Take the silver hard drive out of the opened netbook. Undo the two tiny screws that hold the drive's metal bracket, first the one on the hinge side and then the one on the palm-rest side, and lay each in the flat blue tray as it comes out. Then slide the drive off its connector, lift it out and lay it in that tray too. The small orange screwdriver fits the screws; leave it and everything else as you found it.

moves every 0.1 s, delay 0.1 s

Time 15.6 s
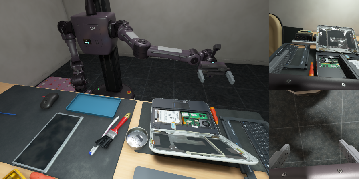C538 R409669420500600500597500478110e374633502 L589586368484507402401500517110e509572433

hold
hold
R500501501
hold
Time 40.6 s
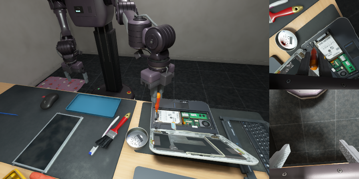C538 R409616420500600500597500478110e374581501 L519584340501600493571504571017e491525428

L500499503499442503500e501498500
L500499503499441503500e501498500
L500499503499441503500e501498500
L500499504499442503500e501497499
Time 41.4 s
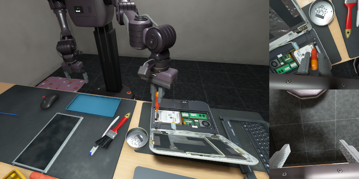C538 R409616420500600500597500478110e374581501 L520584340502600493420505560017e491525428

L498492505501523498500
L497495504501547497500
L498497504501557496500
L499498503501558496500
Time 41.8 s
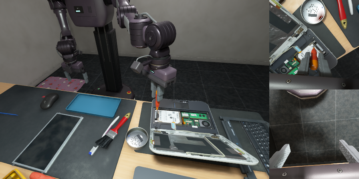C538 R409616420500600500597500478110e374581501 L519582340502600493453507588017e492529429

L499499503501558497500
R500499501 L499498503501558497500
L499499503501559496500
L499498503501558496500
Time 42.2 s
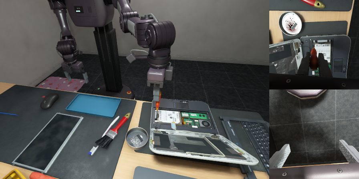C538 R409616420500600500597500478110e374581501 L520582340502600493540505592017e494535432

L499499503501558497500
L499499503501558497500
L499498503501558496500
L499498503501558496500
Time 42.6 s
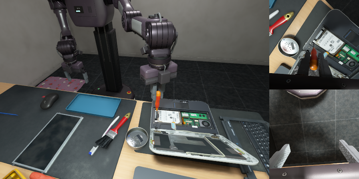C538 R409616420500600500597500478110e374581501 L520582341502600493596500526017e497534432

L499498502501558496500
L499498503501559496500
L499498503501559496500
L499498503501558496500e502485497
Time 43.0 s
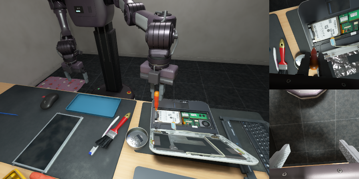C538 R409616420500600500597500478110e374581501 L520582340502600493580494441017e501527431

L499498503501558496500e499495498
L499498503501558496500e498500499
L498498503501558496500e498500499
L498498503501558496500e498500499
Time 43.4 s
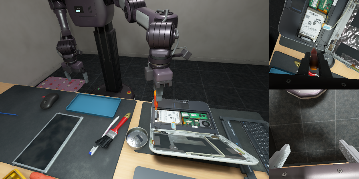C538 R409615420500600500597500478110e374580501 L520582340501600493505493400017e501523430

L498499502501559496500e498499499
L498500502501554496500e498498499
L498499503500534497500
hold
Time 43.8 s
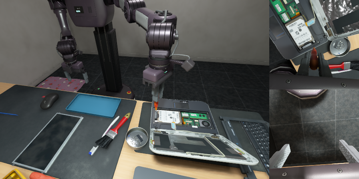C538 R409616420500600500597500478110e374581501 L520582340502600494430497428017e501523430

hold
L499498503500500500500
hold
hold
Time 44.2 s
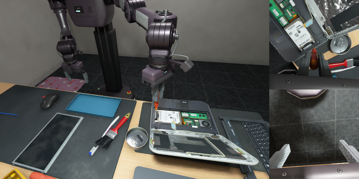C538 R409616420500600500597500478110e374581501 L520582340502600493427497432017e501523430

L498502504e498504500
L499505504500496501500e497509501
L499504503499475502500e494515500
L498500503499453503500e492519502
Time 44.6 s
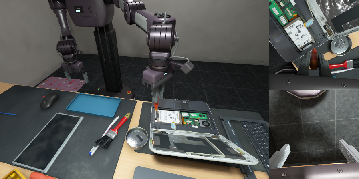C538 R409616420500600500597500478110e374580501 L520584340501600493433496426017e501525431

L498500504499444503500
L498500504499442503500
L498500503499441504500
L498500503499441504500
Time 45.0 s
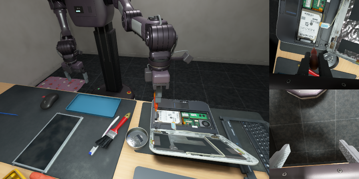C538 R409616420500600500597500478110e374581501 L520584340502600493511493401017e497534432

L498500503499442504500
L498500503499442503500
L498500502499442503500
L499500502499442504500
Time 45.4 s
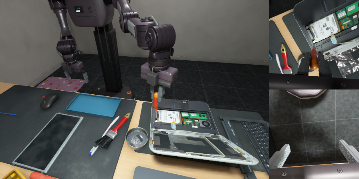C538 R409616420500600500597500478110e374581501 L520584340502600493585495447017e494535432

L499500502498441504500
L499500502499441504500
L499500502499442504500
L499500503499443504500e499485496
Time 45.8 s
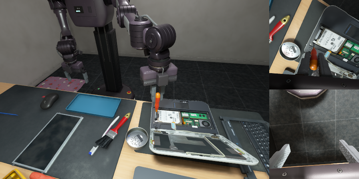C538 R409616420500600500597500478110e374581501 L520584340501600493594501533017e491528429

L499499503499442503500e499495499
L499499503499441503500e502498499
L499499503499442504500e500497500
L500499503499442504500e502497500
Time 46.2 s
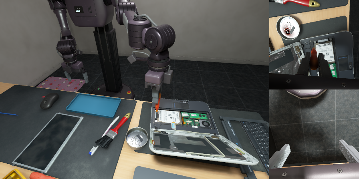C538 R409616420500600500597500478110e374581501 L519584340502600493533506594017e491525428

L500499503499441504500e502498500
L500499503499441503500e501498500
L499499504499442503500e500498499
L499498504499445503500e500498499
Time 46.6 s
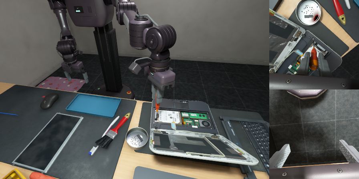C538 R409616420500600500597500478110e374580501 L520584340501600493448507585017e491525428

L499495504500466502500e502496499
L499491504501492500500
L498492505501523498500
L497495504500547497500
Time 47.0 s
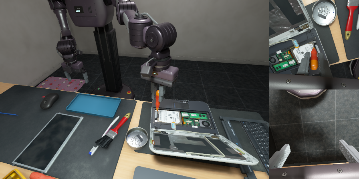C538 R409616420500600500597500478110e374581501 L520582340502600494422505562017e491525428

L498498504501557497500
L499498503501558497500
L499499503501558496500
L499499503501559496500
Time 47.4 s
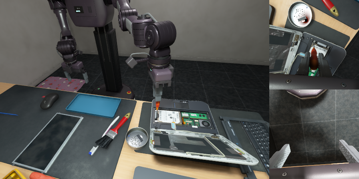C538 R409616420500600500597500478110e374581501 L519582340502600493496507600017e493533430

L499498503501559496500
L499498503501558497500
L499499503501558497500
L499498503501558496500
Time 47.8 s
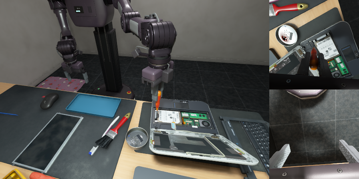C538 R409616420500600500597500478110e374581501 L520582340502600493576503565017e496535432

L499498503501558496500
L499498503501558496500
L499498503501558496500
L499498503502558496500
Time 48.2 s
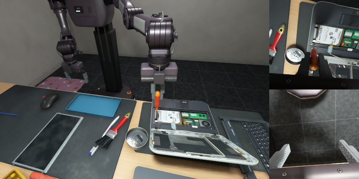C538 R409616420500600500597500478110e374581501 L520582340502600493598497482017e499531432

L499498503502558497500e504477496
L499498503501558497500e501490498
L498499503500558496500e500497499
L498498503500558496500e500497499
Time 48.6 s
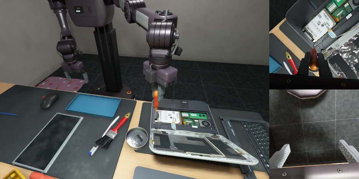C538 R409616420500600500597500478110e374581501 L520582340501600494547494412017e501524430

L499498503501558496500e499497499
L499498503501558496500e498497498
L498499503501559496500e498500499
L499499502501555496500e497501499
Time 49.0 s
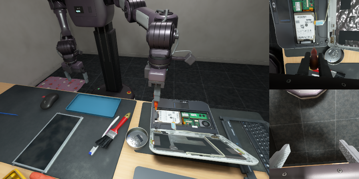C538 R409616420500600500597500478110e374581501 L520582340501600494461495408017e501523430

L499499503500534497500
hold
L498499504500502500500
hold
